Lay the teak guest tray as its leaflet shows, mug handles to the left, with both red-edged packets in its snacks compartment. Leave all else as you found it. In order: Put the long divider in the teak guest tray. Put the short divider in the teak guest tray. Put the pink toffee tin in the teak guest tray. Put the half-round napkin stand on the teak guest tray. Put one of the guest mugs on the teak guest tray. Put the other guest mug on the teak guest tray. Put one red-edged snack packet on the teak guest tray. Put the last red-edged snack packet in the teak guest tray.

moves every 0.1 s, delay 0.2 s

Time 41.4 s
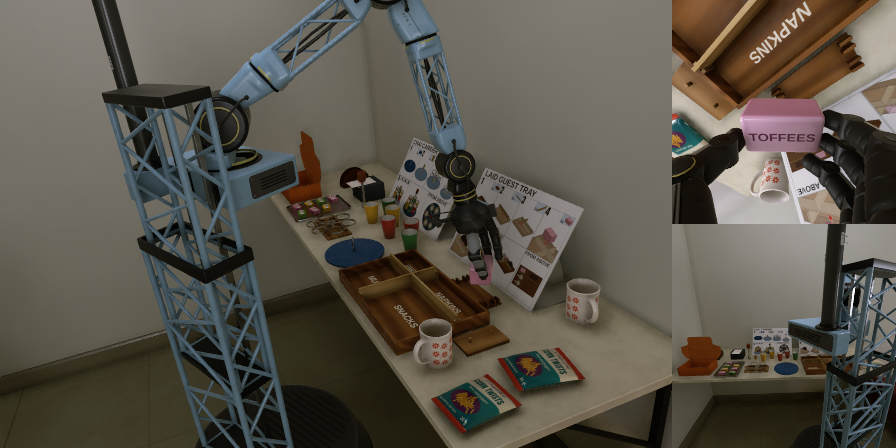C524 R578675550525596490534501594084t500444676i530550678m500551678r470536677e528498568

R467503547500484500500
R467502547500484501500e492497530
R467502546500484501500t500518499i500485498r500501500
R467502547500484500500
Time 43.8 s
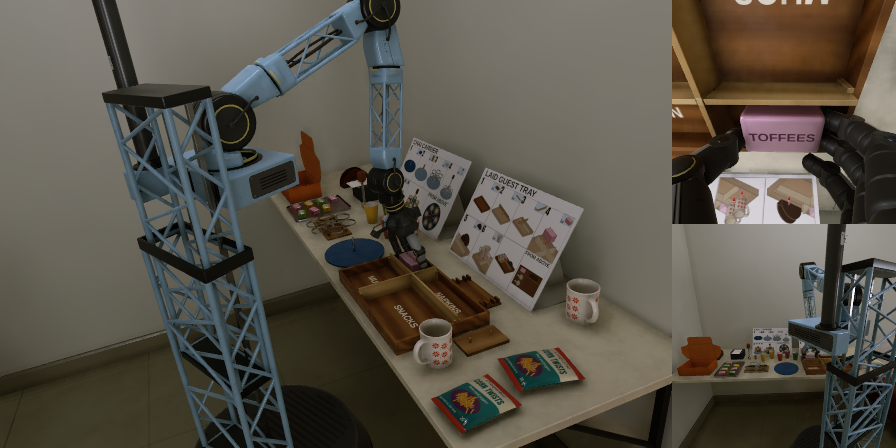C524 R539695602527596508471500596084t500444676i530550678m500551678r470535676e522513613

hold
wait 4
R500501500
R500502500
hold
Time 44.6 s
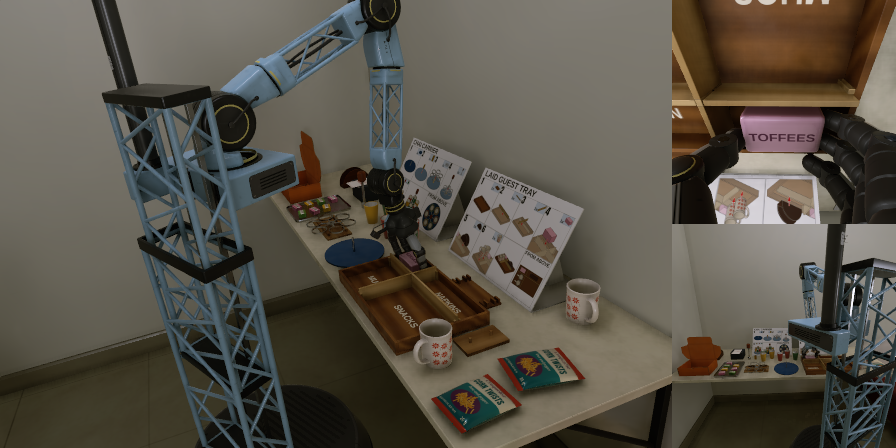C524 R539695602527596508471500596084t500444676i530550678m500551678r470535676e523513613

R499501500
hold
hold
Rt500510500i500492500m500492500
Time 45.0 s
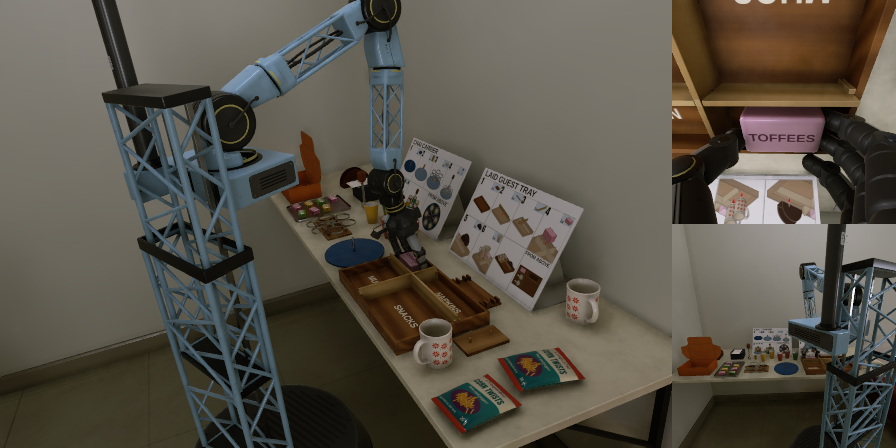C524 R539695602526596508471500596084t500443676i530550678m500551678r470535676e523514612

R499500500t500501500i500499500m500500501
Rt500499500i500501500m500501500r500501500
hold
Rt500499500i500501500m500501499r500502500
Ri500501500m500501500r500502500
Rt500496500i500505500m500505500r500506500
R500497500t500494500i500507500m500506500r500512501
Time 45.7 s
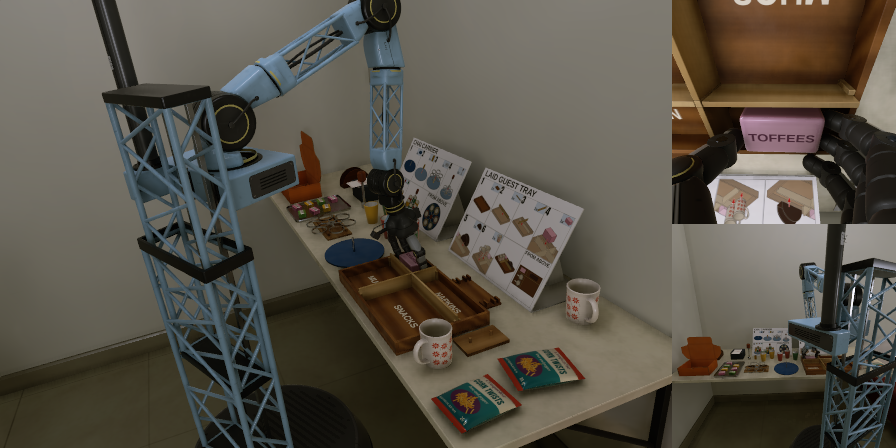C524 R539695602526596508471500596088t500441676i530552678m500553678r470536676e523514613

R500487500t500494500i500505500m500504500r500515502
R503475498500501500500t500498500i500503500r500516502
R509463493500505501500t500501500r500512501
R516457486500509503500t500503500r500507500
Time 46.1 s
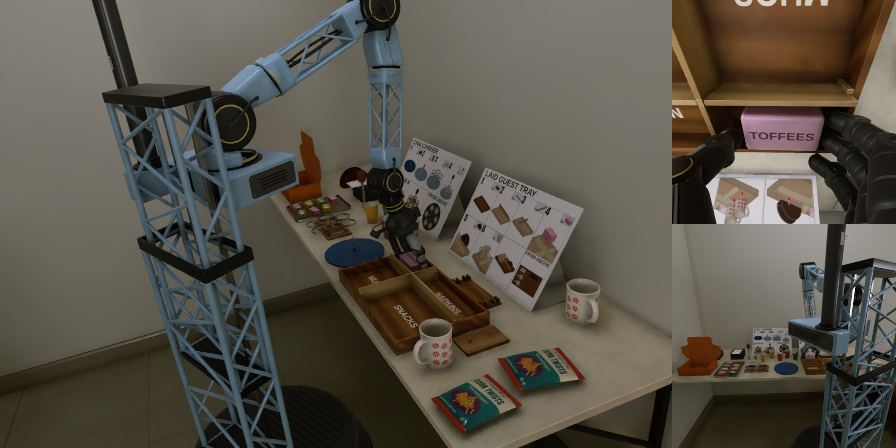C524 R539693602527596508471500596098t500437676i530557678m500558678r470546677e522512613

R525457479501514505500t500503500
R532460473501518506500t500503500
R536461471501520506500
R536461471501520506500
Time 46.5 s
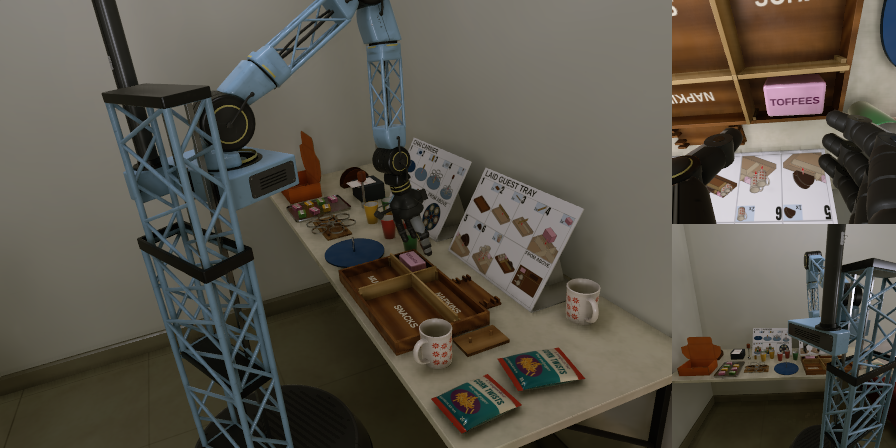C524 R545677597524597505483499599097t500438676i530558678m500558678r470558678e518495601

R535461471502520506500
R535461470502520506500
R536461470502519506500
R535462472501519506500e491486474
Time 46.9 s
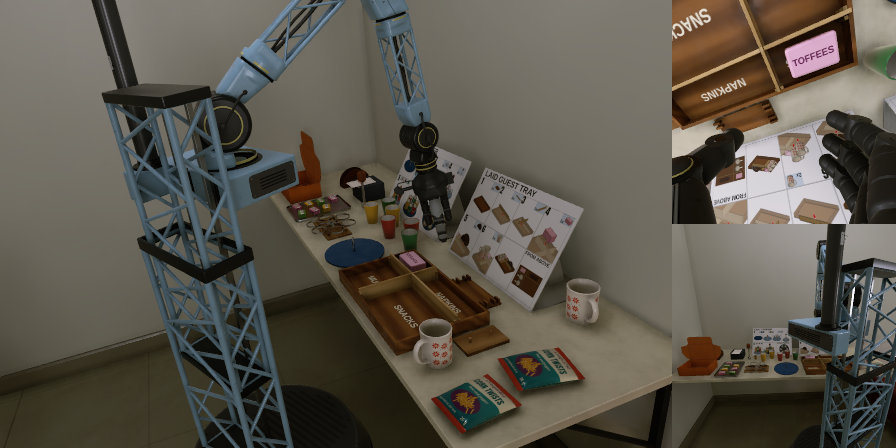C524 R557663587518598501508497600095t500439676i530558678m500558678r470558678e515482580

R535462471501519506500e492490482
R535462472501519506500
R533464472501519506500
R529468475501517505500
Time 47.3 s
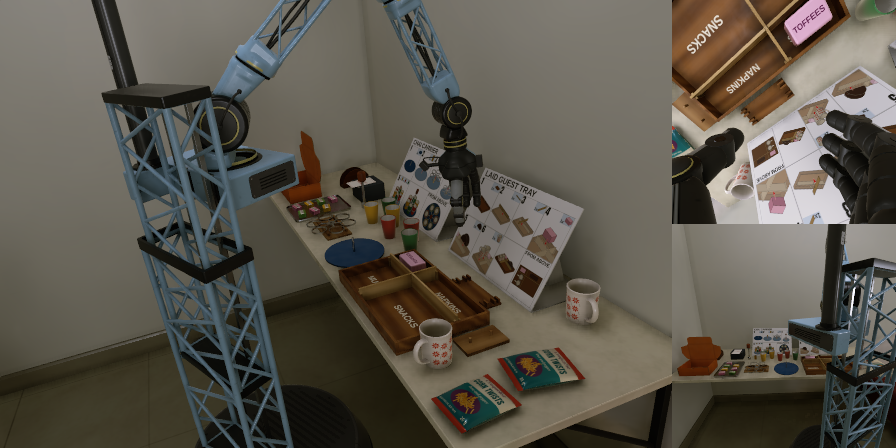C524 R574645574508600499538497592095t500439676i530558678m500558678r470558678e511475567

R522477482501513504500
R514485489501508502500
R506494495500503501500
R502498498
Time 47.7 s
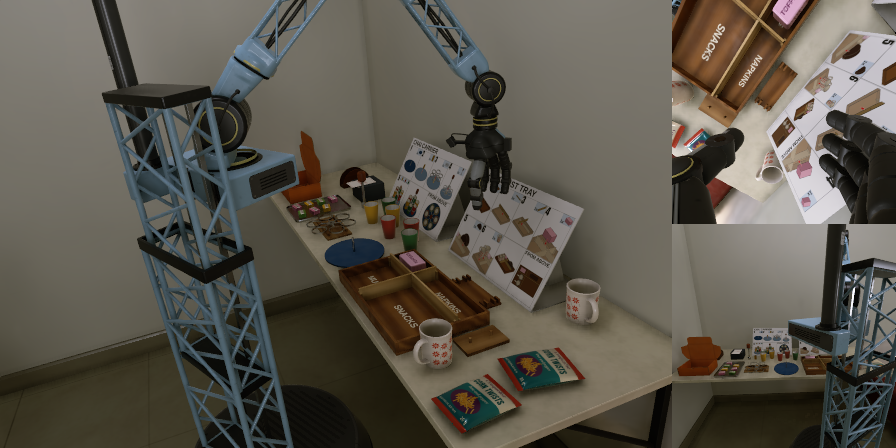C524 R586632564501600500559499581095t500439676i530558678m500558678r470558678e510474563

R500500500
hold
B500500501
B501500505
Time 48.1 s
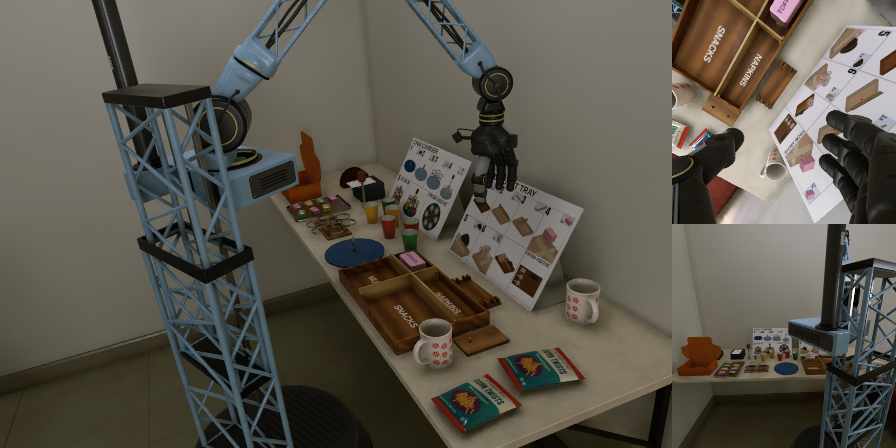C524 R588631563500600500561500579095t500439676i530558678m500558678r470558678e510474562

B502500514
B503500523
R500500502 B504500531
B505500539
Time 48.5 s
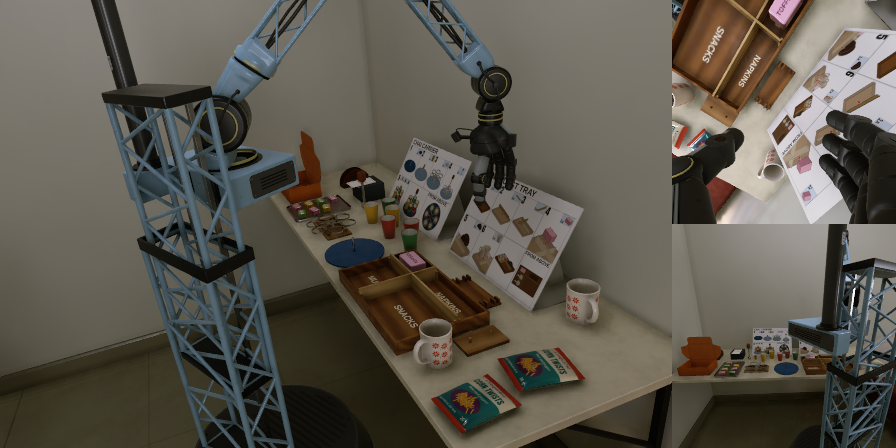C524 R587631565500600500560500580095t500439676i530558678m500558678r470558678e510474564

B506500547
B506500554
R499500501 B507500560
B508501567
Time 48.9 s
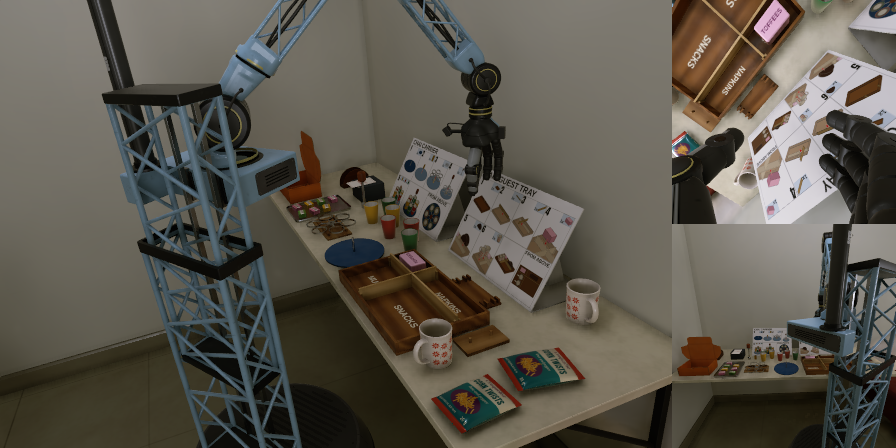C524 R586631587500600500551500586095t500439676i530558678m500558678r470558678e509474577

B509501572
R500500502 B509501575
B509501577
B509501580
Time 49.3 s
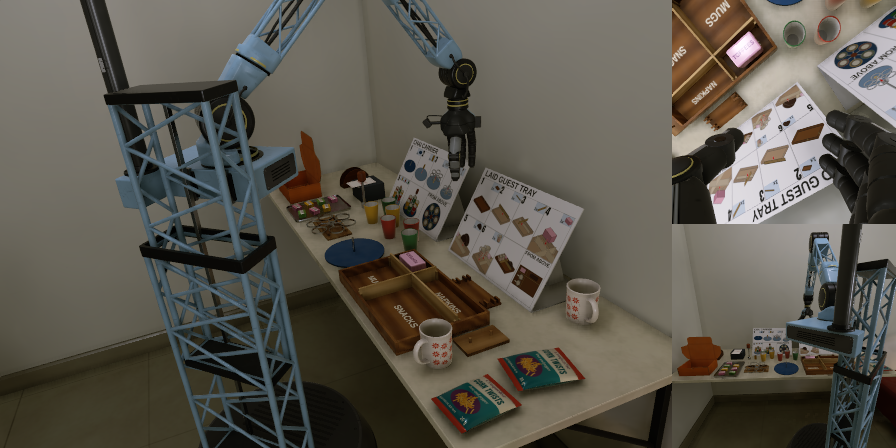C524 R577631622500600500533500594095t500439676i530558678m500558678r470558678e504474597

B509501582
B509501582
B509501581
B509501578
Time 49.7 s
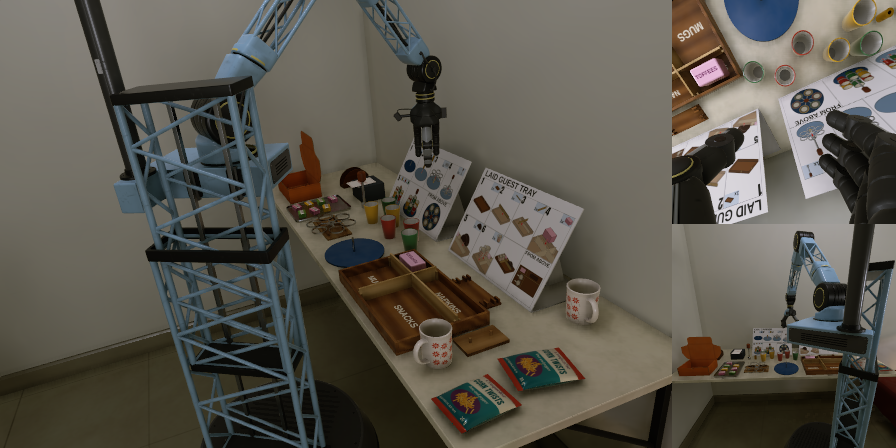C524 R561631656500600500514500599095t500439676i530558678m500558678r470558678e492475620

B508501575
B508501571
R500499499 B507501567
B507501561
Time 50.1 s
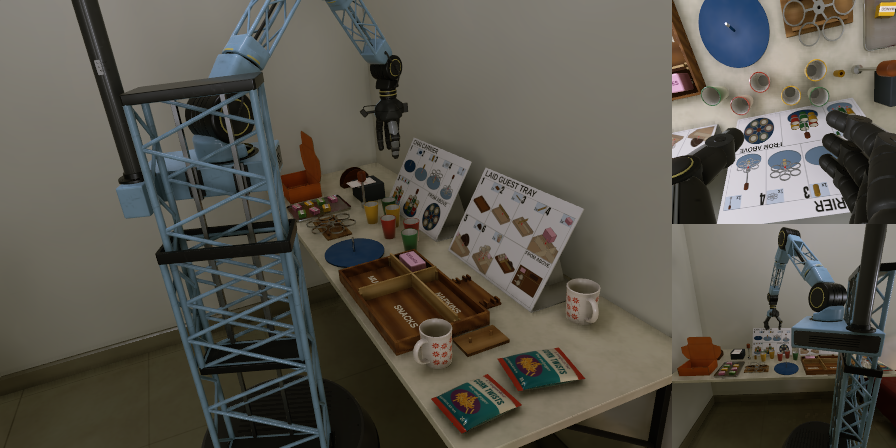C524 R531631694500600500489500599095t500439676i530558678m500558678r470558678e476475640

B506501554
B505501547
R501500499 B504501539
B503501531
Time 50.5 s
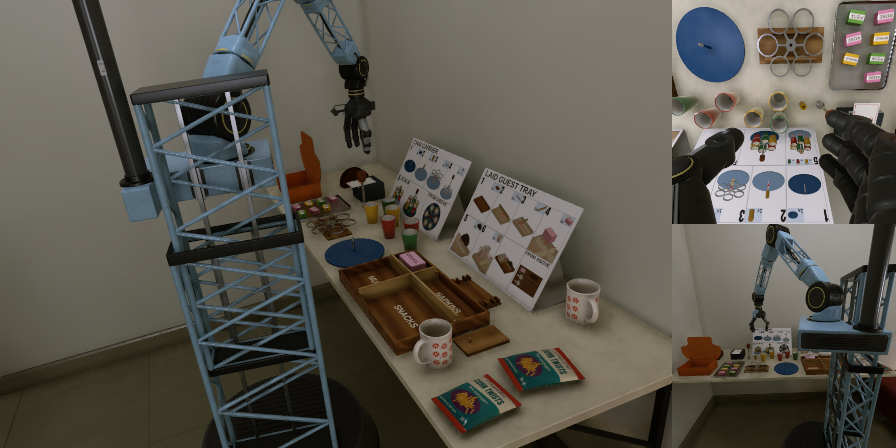C524 R508631713500600500473500596095t500439676i530558678m500558678r470558678e461474652

B502501522
R501500500 B501501513
R502500499 B502501505
B511501501
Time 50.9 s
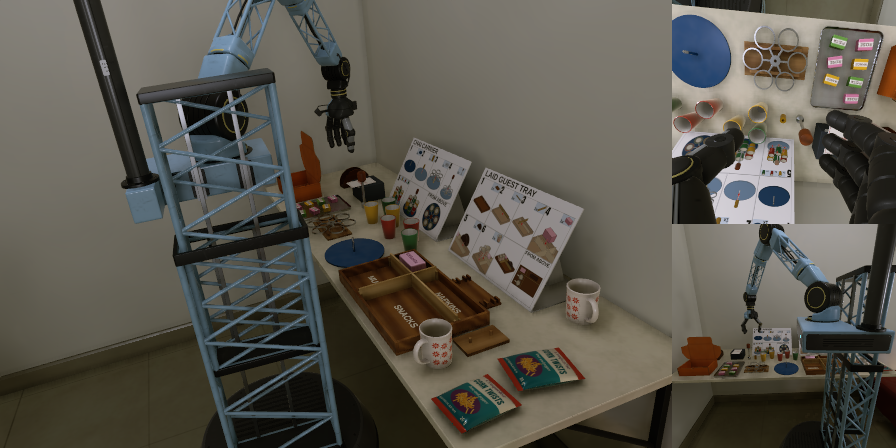C524 R491631724500600500463500593095t500439676i530558678m500558678r470558678e452474657

B525501500
B539501495
B550500488
B558499488
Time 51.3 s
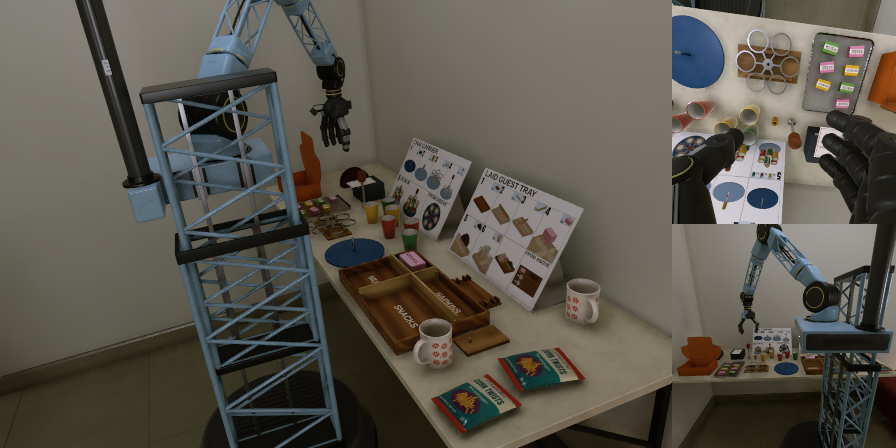C524 R485630730500600501460499592095t500439676i530558678m500558678r470558678e449474662

B564499488
B565499491
B563498492
B556498492
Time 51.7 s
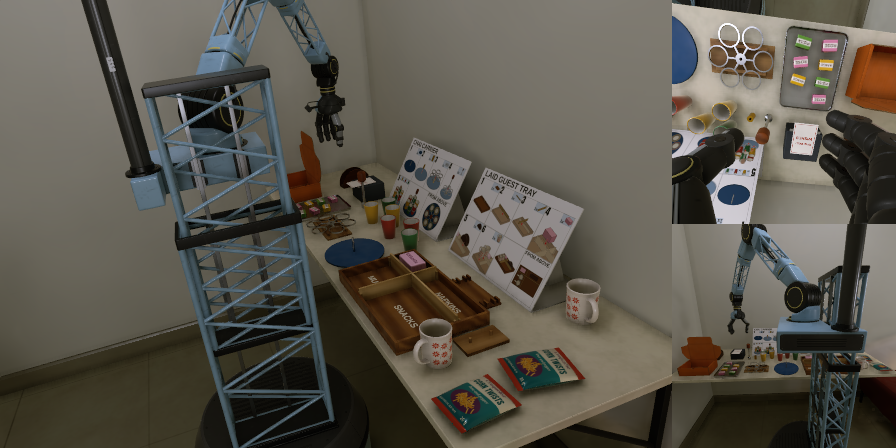C524 R481631748500600500461500592095t500439676i530558678m500558678r470558678e443474684

B547498494
B535498497
B522498498
hold
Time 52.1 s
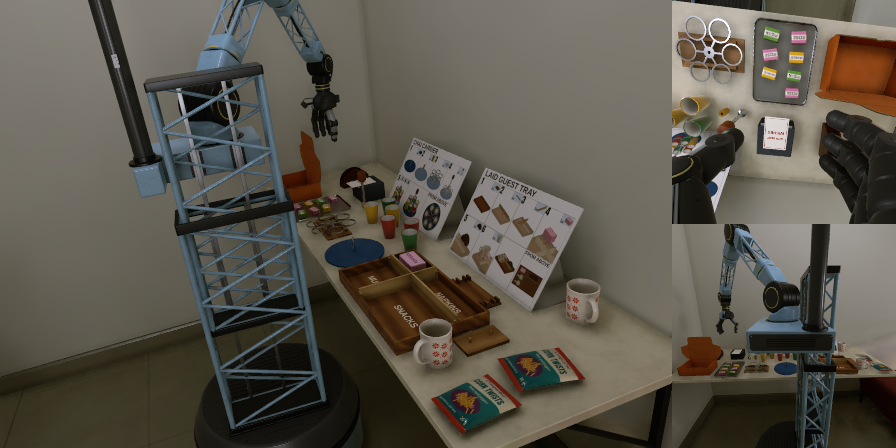C524 R475631773500600500462500592095t500439676i530558678m500558678r470558678e437475706

hold
hold
hold
hold
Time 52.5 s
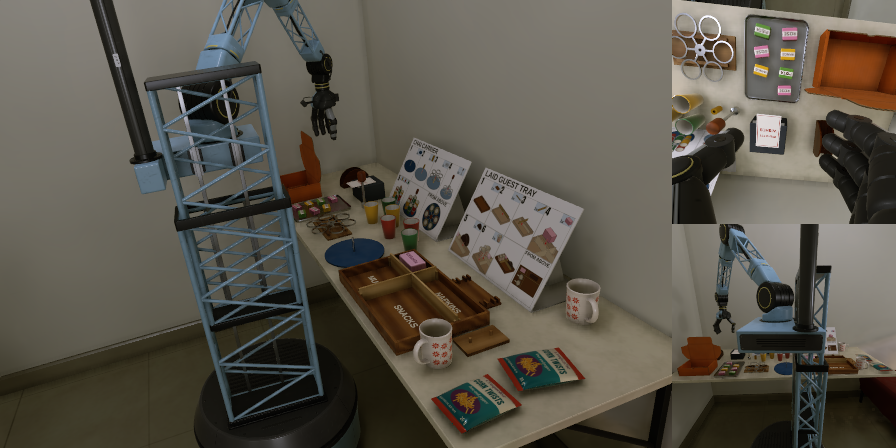C524 R475631778500600500463500593095t500439676i530558678m500558678r470558678e436475711

hold
hold
hold
R504499507t500501500i500499500m500499500r500499500 B500500500
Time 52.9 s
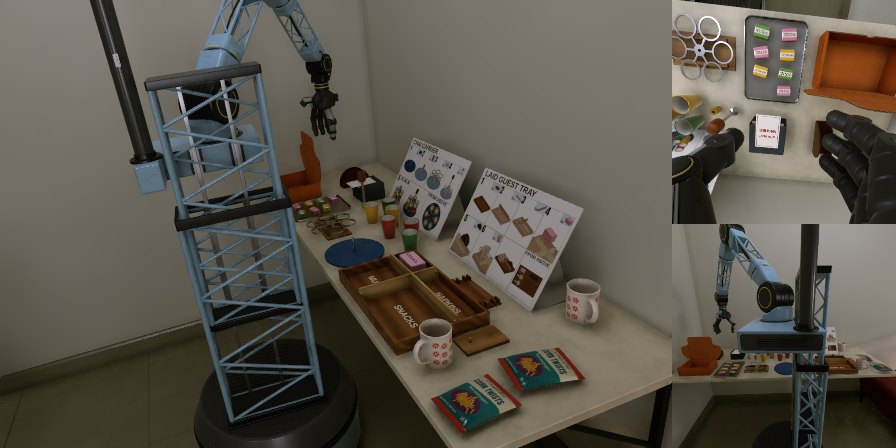C524 R474631778500600500462500593095t500439676i530558678m500558678r470558678e436475711

R509497515t500504500i500495500m500496500r500496500
R516498527t500508500m500495500r500495500
R521500536t500505500i500495500r500495500
R524503543i500495500m500495500r500495500
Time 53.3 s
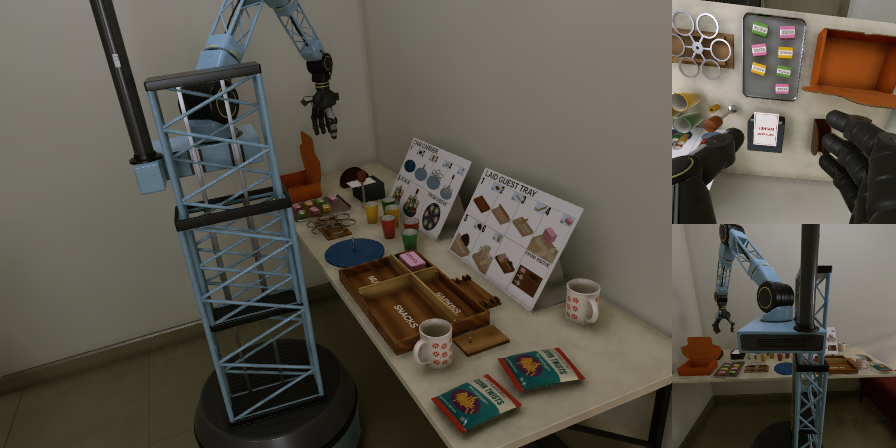C524 R475630780500600500462500593095t500440676i530558678m500558678r470558678e437476712

R525508545t500503500i500495500m500495500r500495500
R525515543t500501500i500499500m500500499r500499500
R524522541t500509500i500496500m500497500r500496500
R522528538t500501500i500499500m500499500r500499500
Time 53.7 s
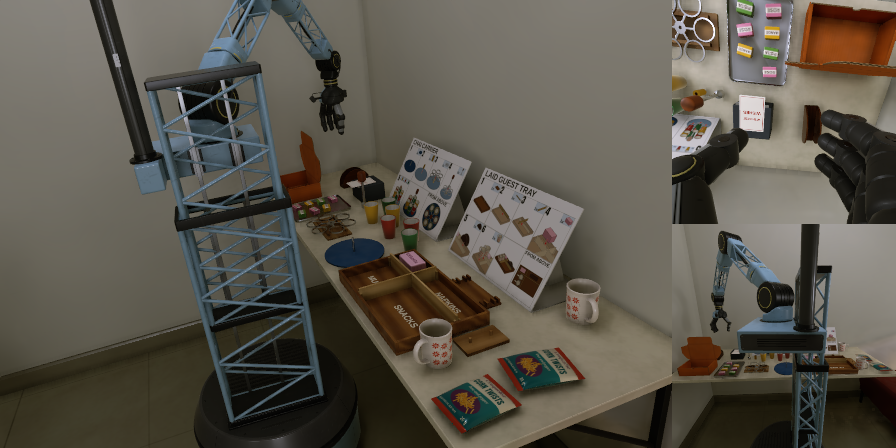C524 R484631798500600499462500593083t500445676i530551678m500551678r470551678e441487721

R521532536t500502500
R519533533m500499500r500499500
R516530528t500501500
R511524519
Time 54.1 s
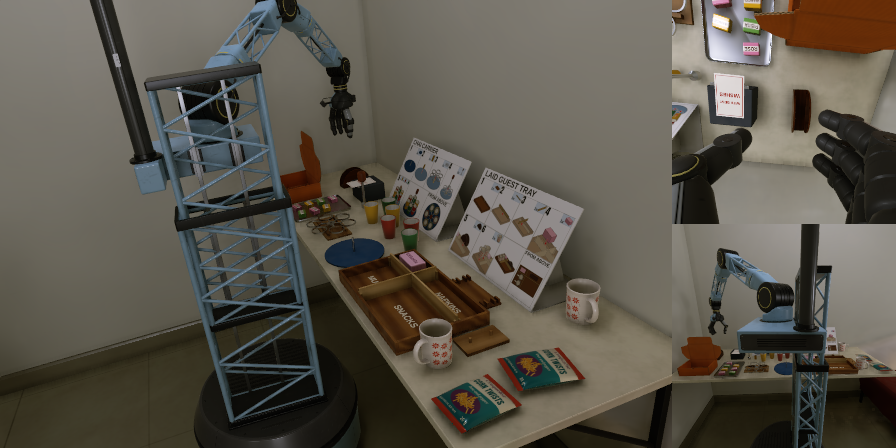C524 R493642814499600499462501593077t500449676i530549678m500549678r470549678e447506731

R506517510
R502509503
hold
R499500500
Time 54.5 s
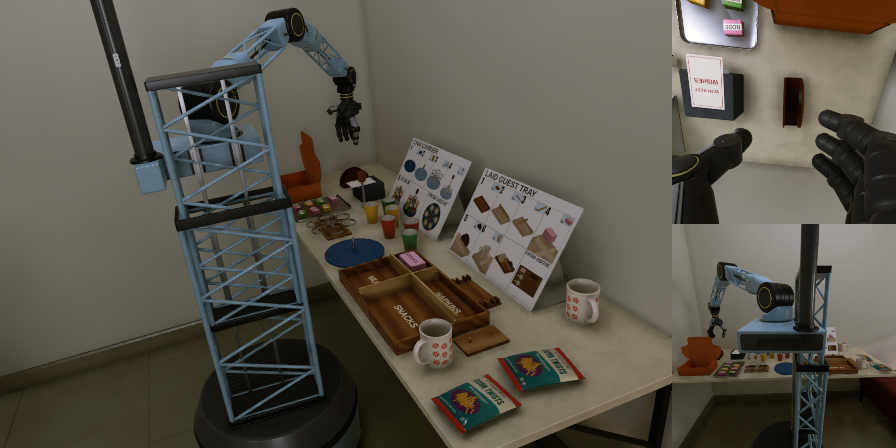C524 R498652823500600499462501593077t500449676i530549678m500549678r470549678e450521737

hold
R499501500
R499509501
R499519503
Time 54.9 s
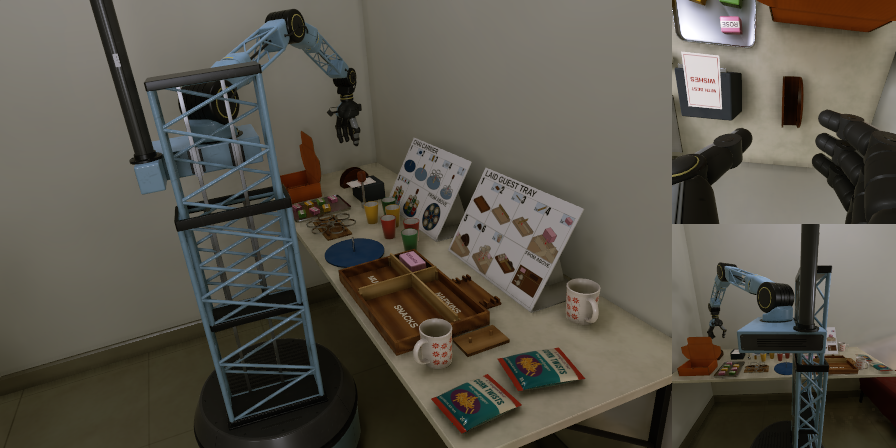C524 R498653823500600500462500593077t500449676i530549678m500549678r470549678e450522737

R499533507
R498543509500499500500
R497547509
R498544508
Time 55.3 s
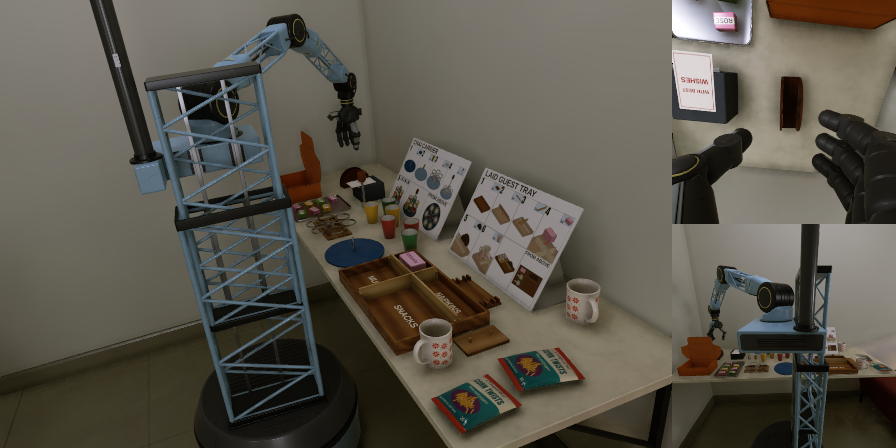C524 R497660824500600500462500592077t500449676i530549678m500549678r470549678e451528739

R499533506
R499522504501499500500
R499510503
hold
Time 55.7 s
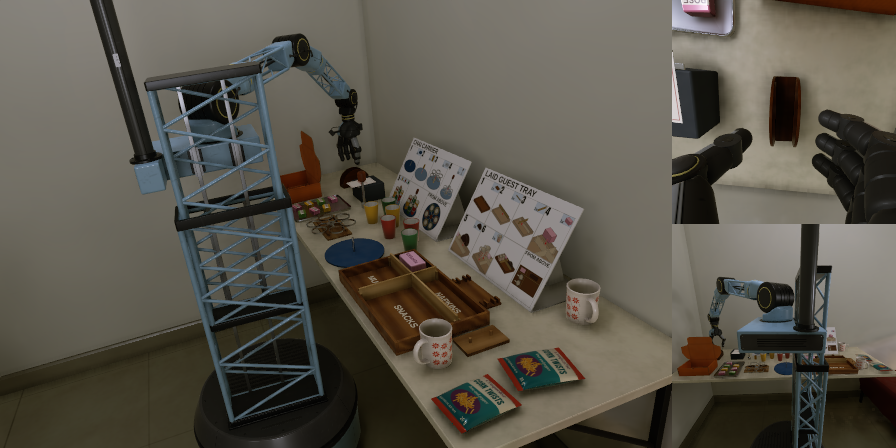C524 R496678827500600499461501592077t500449676i530549678m500549678r470548678e452544743

hold
hold
hold
hold
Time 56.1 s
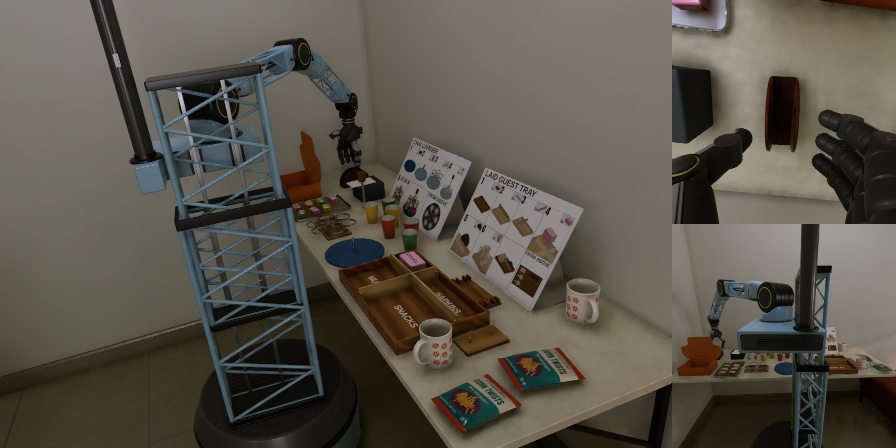C524 R496680828500600500460500592077t500449676i530549678m500549678r470548678e452546743

R500506499t500503500i500496500m500496500r500496500
R500512498t500507500i500493500m500493500r500493500
R500520499t500510500i500490500m500490500r500490500
R500522500t500512500i500489500m500489500r500489500
R499520499t500512500i500488500m500488500r500488500
